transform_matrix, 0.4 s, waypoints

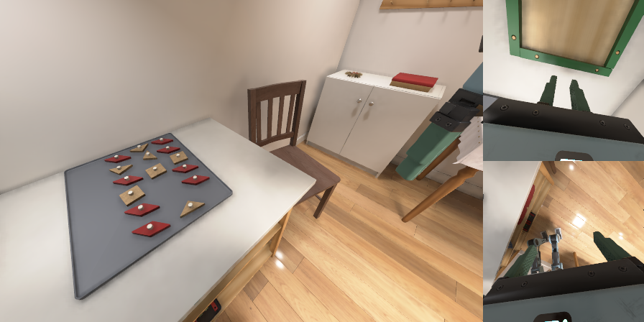R 385 -277 275, 0 0 -100, 0 -100 0, 110. L 383 614 82, 1 1 -100, 67 74 1, 27. Base. Head 0 41. Camera 233 1 421, 75 1 -66, 1 -100 0
right matrix: 1.000 0.000 0.000 0.385 0.000 -1.000 0.000 -0.277 0.000 0.000 -1.000 0.275; gripper: 0.110
left matrix: -0.740 0.673 0.013 0.383 0.673 0.740 0.005 0.614 -0.006 0.013 -1.000 0.082; gripper: 0.027
base: 0.000 0.000 0.000
head: 0.009 0.718

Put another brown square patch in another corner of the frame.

right matrix: 1.000 0.000 0.000 0.386 0.000 -1.000 0.000 -0.277 0.000 0.000 -1.000 0.275
left matrix: -0.739 0.674 0.005 0.457 0.674 0.739 0.004 0.484 -0.001 0.007 -1.000 0.082
